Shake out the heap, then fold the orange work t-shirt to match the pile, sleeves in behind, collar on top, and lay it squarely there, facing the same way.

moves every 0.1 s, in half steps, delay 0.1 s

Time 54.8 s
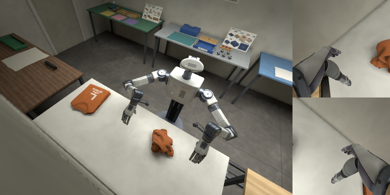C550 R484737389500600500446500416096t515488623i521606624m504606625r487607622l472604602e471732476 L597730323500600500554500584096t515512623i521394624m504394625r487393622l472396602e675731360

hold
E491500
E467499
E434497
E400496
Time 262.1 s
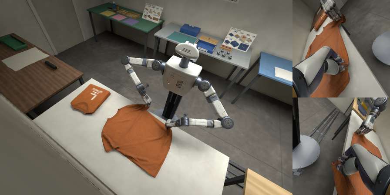C550 R523786461500600499578500437001t516530623i521545624m504546625r488547622l473549610e463709540 L572787397495600492586500449000t514464625i521450626m504449626r487452622l472451609e675728381

hold
R500500500
hold
hold
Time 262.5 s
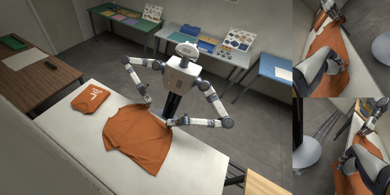C550 R524786463500600500579500439001t516530623i521545624m504546625r488547622l473549610e463709541 L573787398495600492586500449000t514464625i521450626m504449626r487452622l472451609e675728382

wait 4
R500498500
R498484497 L499496498502500499500
R493468493502498499500 L497492495503500498500
R489458488 L494488492505500497500
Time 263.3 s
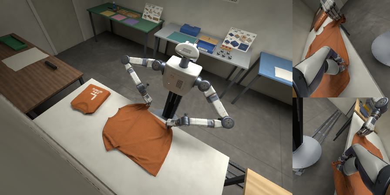C550 R523784462500600500579500439001t516530623i521545624m504546625r488547622l473549610e463708541 L573786398496600493586500449000t514464625i521450626m504449626r487452622l472451609e675728382

R486454483503498498500 L494488492505500497500
R484452479503498498500 L494486492507500496500
R483450478505496497500 L493486490507500496500
R481450474505496497500 L491486487507500496500
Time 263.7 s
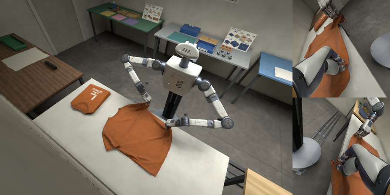C550 R521775459501600502580500440001t516530623i521545624m504546625r488547622l473549610e462706540 L572784397498600497586500449000t514464625i521450626m504449626r487452622l472451609e673728380

R477452469503496498500 L491488487507500496500
R475458466503496498500 L491490487508500494500
R475462462505496497500 L490490485508500494500
R470466455507496496500 L488490482508500494500
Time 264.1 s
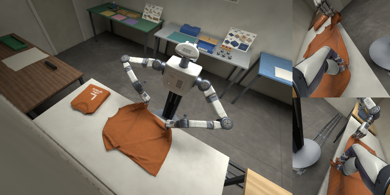C550 R516766453503600505582500443001t516530623i521545624m504546625r488547622l473549610e461706537 L570781394501600502586500449000t514464625i521450626m504449626r487452622l472451609e671728379

R466468448507496496500 L487492480510500493500
R461472442507494496500 L486492478510500493500
R458474437507494496500e487518437 L486492478510500493500
R456478433507494496500 L484492477510500493500
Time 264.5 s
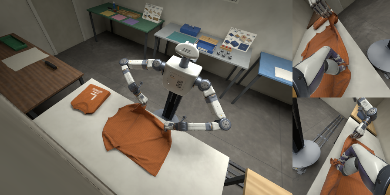C550 R510760443506599510584500445001t516530623i521545624m504546625r488547622l473549610e459710528 L568780391506599509586500448000t514464625i521450626m504449626r487452622l472451609e666728377

R453482430507496496500 L484494477512500492500
R455488432505496497500 L484498477512498492500
R456494433505494497500 L486498478513500494500
R457504435505494497500 L486500478510500493500
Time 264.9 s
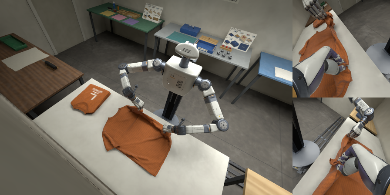C550 R501757430509599514585500448001t516530623i521545624m504546625r488547622l473549610e457714514 L565779387510598516586500449000t514464625i521450626m504449626r487452622l472451609e661729375

R460514436506494498500 L486504478510500493500
R458526437506496498500 L486506478510500493500
R459532438506496498500 L487508480512500492500
R460538440505496497500e512512432 L487508480510500493500
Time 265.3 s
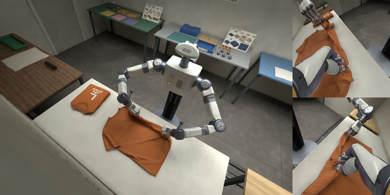C550 R493760417510598518587500451000t516530623i521545624m504545624r488547622l473549610e458718500 L563779383514596524586500449000t514464625i521450626m504449626r487452622l472451609e655730373

R462542443505494497500 L488510482510500493500
R466542448504494499500 L488510482510500493500
R469542453504496499500 L489512483510500493500
R474542457504496499500 L489512483508500494500
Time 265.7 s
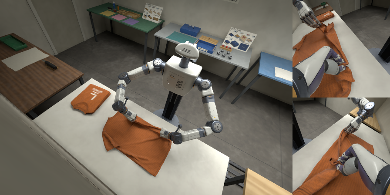C550 R487768407511597522589500454000t516530623i521545624m504545624r488547622l473549610e462720486 L561781379519593531586500449000t514464625i521450626m504449626r487452622l472451609e649731373

R475542462503496498500 L490512485507500496500
R477542465502496499500 L491512487507500496500
R479544468503498501500 L491514487507500496500
R482544473503498501500 L492514488507500496500
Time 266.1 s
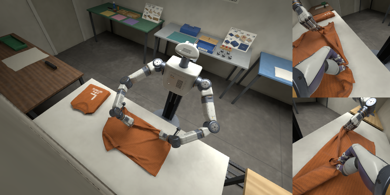C550 R482776399512596525590500456000t516530623i521545624m504545624r488547622l473549610e466723475 L559783377521591536586500448000t514464625i521450626m504449626r487452622l472451609e644732372

R484542477504498499500 L492514488505500497500
R487538480 L493514490505500497500
R491534482502498499500 L494512492505500497500
R493522490
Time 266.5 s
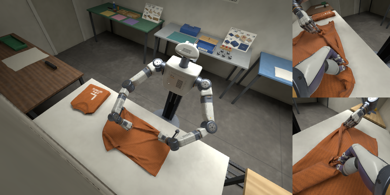C550 R479784395513595528590500457001t516530623i521545624m504545624r488547622l473549610e472724465 L558786375524589539586500449000t514464625i521450626m504449626r487452622l472451609e639733372

L499502498
hold
hold
hold
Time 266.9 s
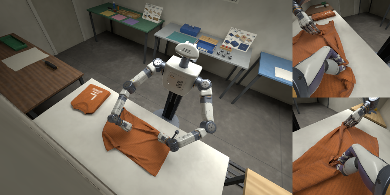C550 R479786394513595528591500458001t516530623i521545624m504545624r488547622l473549610e474725462 L557787374524588540586500449000t514464625i521450626m504449626r487452622l472451609e638734372

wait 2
R499500498
hold
R499500498
hold
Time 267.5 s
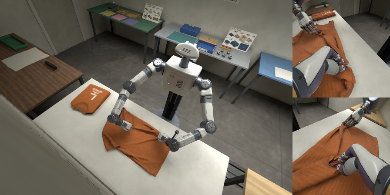C550 R478786394513595528591500458001t516530623i521545624m504545624r488547622l473549610e475724462 L557786374524588540586500449000t514464625i521450626m504449626r487452622l472451609e638734372

hold
R501500509502494499500 L505500504502500499500e505494497
R502500518502490499500 L508500509
R504500524504486499500 L511500512503500498500
R502500525504486499500 L512502514503500498500
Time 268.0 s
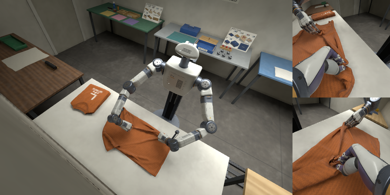C550 R478786395512595529592500461000t516530623i521545624m504545624r488547622l473549610e474725462 L558787375524588541586500449000t514464625i521450626m504449626r487452622l472451609e639733372

R502502521503484498500 L509502511505500497500
R500506514503482498500 L507504507505500497500
R500512507502482499500 L503508505507500496500
R499514503503484501500 L502510503
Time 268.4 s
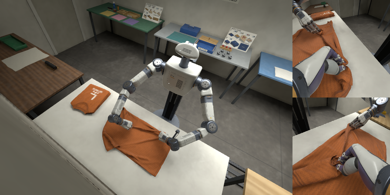C550 R479786400510594532596500471000t517530623i521545624m504545624r488547622l473549610e475725462 L560787377526587543586500449000t514464625i521450626m504449626r487452622l472451609e640733372

R501512502500490500500 L501508502503500498500
hold
hold
hold
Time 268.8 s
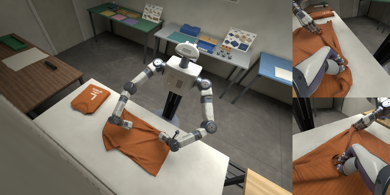C550 R479788400508594533598500478000t517530623i521545624m504545624r488547622l473549610e477725459 L560788378527585545586500449000t514464625i521450626m504449626r488453622l472451609e639734373

hold
hold
R496500498t502530487i498486492m501495496r499504501l498503501 L500502493t505463482i498519491m501509495r499497501l499497501
R492500496t500511497i500507501m500513502r499514502l496517503 L499502488t503487494i500495501m500491499r499484502l497484503
R491502494t499486501i500531503m500534502r499532502l498528502 L499502484t501517500i500473501m500475501r498468501l499469502
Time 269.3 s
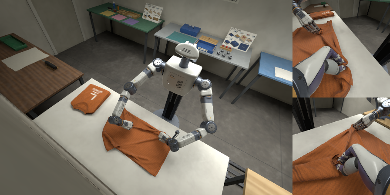C550 R478788400508594533597500478001t517530623i521546624m504545624r488548622l472550610e477725459 L560788377527585545586500449000t514464625i521450626m503449626r487452622l472451610e639734373

R491502494t498475501i500536501m500536501r500531500l502532499 L499502484t501531500i500466499m501468499r500465500l501467499
R491502494t499473501m501526499r501519498l503522497 L499502484t500534500m501475498r502473498
R491500494t499486500i500515498r501509498l502512497 L497502485t500517499m501487498r502482497l503492498
R491500494t500496500i500506499r501506499 L496502486m500496500r502487497l501496499
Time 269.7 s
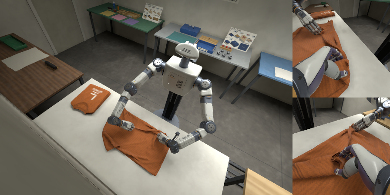C550 R477788399508594533597500478056t515511624i521581626m504583626r487581623l471585611e479724456 L560788374527585545586500449056t515488625i521417626m504418625r487418622l471415611e638734373

R491500494498500501500i500502500m500501500r500505499l500505499 L494500484t499500500
R491500494497502502500 L494500487497500502500t500499500r500496500
R491500494492504503500l500502499 L494498487495500503500r499503501
R489500495492504503500 L494500487495500503500r498507502
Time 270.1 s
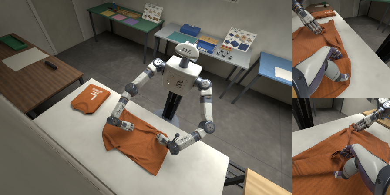C550 R475789398508594532597500477065t515507624i521586625m504586625r487587622l472589609e480723454 L559788371527585545586500449064t515493624i521414625m504414625r489405619l472411609e636734372

R491500494492504503500 L494498487495500503500r499507502
R491500494492504503500 L494500487495500503500
R491500494492504503500 L496500486495500503500
R491500494492504503500 L494500484495500503500
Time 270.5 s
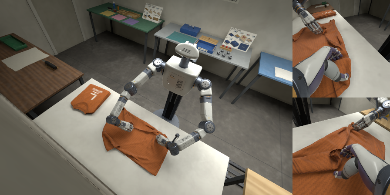C550 R473789396507596527597500475064t515507624i521586626m504586625r487587621l472589609e478723456 L558788369525587542586500448064t515492624i521414625m504414625r488412622l472411609e635733372

R491500494492504503500 L493500486495500503500
R491500494491504501500 L491500487495500503500
R491500494491504501500 L492500488495500503500
R491500494492504503500e489494512 L492498488495500503500
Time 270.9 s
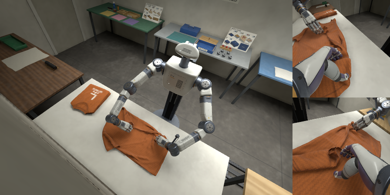C550 R472789395506598521596500472064t515507624i521586626m504586625r487587621l472589609e476723459 L557788366523589539586500449064t515492624i521414625m504414625r488413622l472411609e634733372

R491500494492504503500 L492500488
R492500496 L494500492497500502500
hold
hold
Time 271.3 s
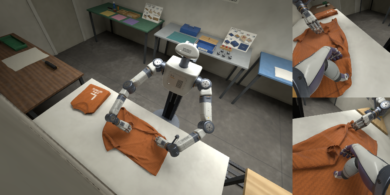C550 R470789394505598517595500470064t515507624i521586626m504586625r487587621l472589609e475723461 L556788364522591537586500449064t515492624i521414625m504414625r488413622l472411609e633732371

hold
hold
hold
R498492497497506502500 L498492497492496503500
R497482495495510503500 L498482494486494507500
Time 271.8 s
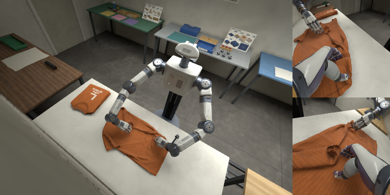C550 R470789394505599516595500470064t515507624i521586626m504586625r487587621l472589609e475723460 L555788364521591536586500448064t515492624i521414625m504414625r488413622l472411609e633732371

R495474496491514504500 L498472489481492511500
R493470497491516504500 L499468488477492513500
R489468498489520505500 L501468483473490513500e550478493
R488466496487520506500 L504466481469490516500
